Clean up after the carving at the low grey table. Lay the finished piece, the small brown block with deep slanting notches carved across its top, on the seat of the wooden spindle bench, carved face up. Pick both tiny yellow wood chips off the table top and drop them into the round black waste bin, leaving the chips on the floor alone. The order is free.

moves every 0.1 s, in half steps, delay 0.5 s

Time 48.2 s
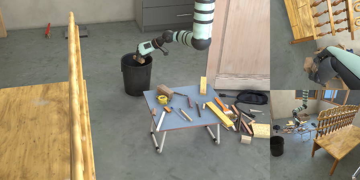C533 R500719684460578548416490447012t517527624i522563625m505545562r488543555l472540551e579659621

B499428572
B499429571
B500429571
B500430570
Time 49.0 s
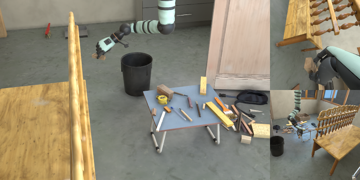C533 R437719690443578525448490415012t515528624i522563625m505545562r488543555l472540551e536659669

B499440560
B499442558
B499444556
B498447553
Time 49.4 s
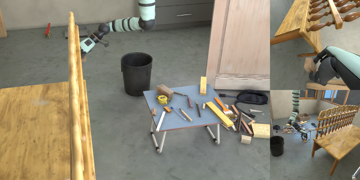C533 R408719683439578513467490406012t515528624i522563625m505545562r488543555l472540551e509659683

B498450550
B499453547
B499457543
B498460540
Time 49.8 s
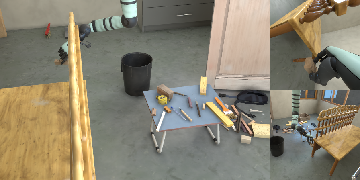C533 R384719672438578501485489402012t515528624i522563625m505545562r488543555l472540551e484659690

B498463537
B499467534
B499470530
B499474526
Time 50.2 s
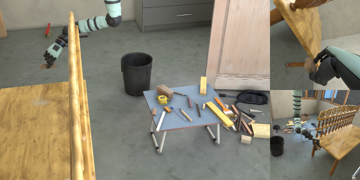C533 R366718659438578491501489401012t515528624i522563625m505545562r488543555l472540551e463659693

B498478522
B499482518
B499486514
B499490511
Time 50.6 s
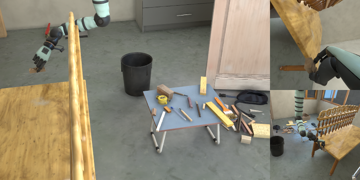C533 R354718648439578484512489401012t515528624i522563625m505545562r488543555l472540551e448659693

B499494507
hold
hold
hold
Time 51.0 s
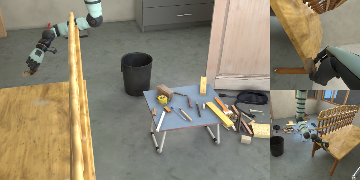C533 R348718642441578480518489402012t515528624i522563625m505545562r488543555l472540551e440659693

R510494475500492500500
R521490448500484498500
R529488428502478498500
R535488419502474500500
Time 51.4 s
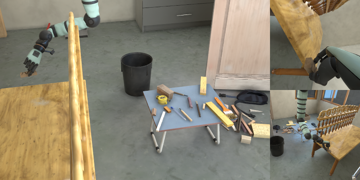C533 R347718640441578479520489403012t515528624i522563625m505545562r488543555l472540551e438659693

R537488419500472500500
R535490419498474500500t504528490
R533496422498474500500
R531502428498476500500
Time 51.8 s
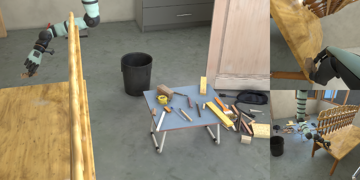C533 R351717632444579475528489405012t515528624i522563625m505545562r488543555l472540551e436659693

R524514440498480500500
R521528454498484502500
R512538475
R504544494
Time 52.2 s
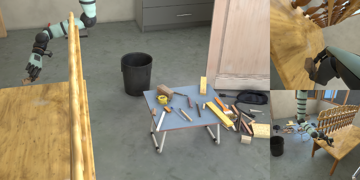C533 R359715613449579464547490412012t514528624i522563625m505545562r488543555l472540551e430659692

R500540502
R500532502t508528490
R500524500
R500518500
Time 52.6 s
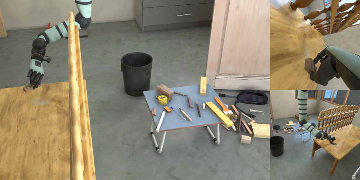C533 R364719601454578457559490420011t513528624i522563625m505545562r488543555l472540551e424659689

R500510500
hold
hold
Rt503515496i499486495
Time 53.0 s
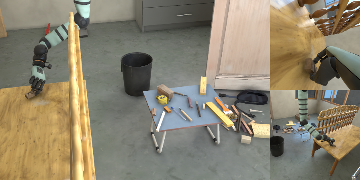C533 R364728601454578457558490420012t514528624i522563625m505545562r488543555l472540551e422658688

R500506500t501500500i500499500
R500504500t500499500i500501500
hold
R500502502t501500500i500501500
R500498502i500502500
R502486502t501496499i501505500m500500501r500500501
R504470502t500493500i501510500m500499505r500498505l500499504
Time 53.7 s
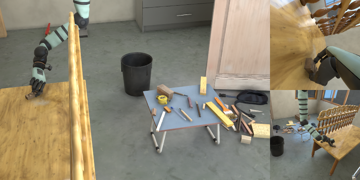C533 R364729601454577456559490420015t514525624i522564625m505545562r488543555l472540551e422658688

R506460506t500491500i501511500m500499506r500497506l501497505
R511456511t500490500i501511500m500500506r500498507l501498506
R517452517t500490500i501510500m500500506r500499506l500499505
R521450521t500489500i501510500m500499505r500500504
R526448526t500489500i501511500m500499504l500500502
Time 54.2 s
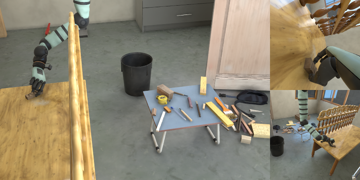C533 R364726601454578457559490420018t515523624i522568625m505545563r488543556l472540551e423659689

R530446528t500489500i501511500r500500501l500500501
R530448528t500489500i501511500
R528456526t500490500i501510500
R521466521
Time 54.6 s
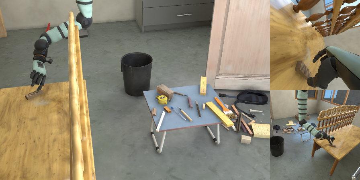C533 R367716604454578457558490419037t515511624i524582625m505544571r489540564l473538558e429659692

R515476515
R507486508
hold
hold
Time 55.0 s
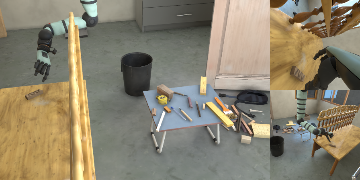C533 R374704610454578457558490419057t515497624i525596626m505543574r489540566l473538559e437659695

hold
hold
hold
hold
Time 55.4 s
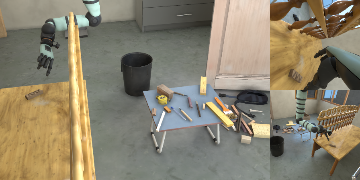C533 R377700613454578457559490420064t515493624i525601626m505543574r489540566l473538559e439659695

hold
hold
hold
hold
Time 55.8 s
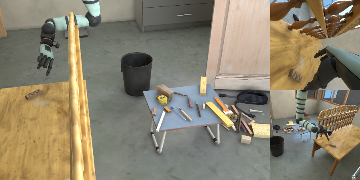C533 R377700613454578457559490420064t515493624i525601626m505543574r489540566l473538559e439659695

hold
hold
hold
hold
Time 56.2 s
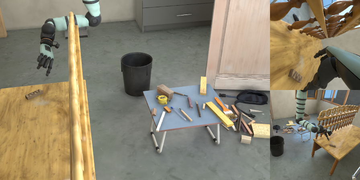C533 R377700613454578457559490420064t515493624i525601626m505543574r489540566l473538559e439659695

done
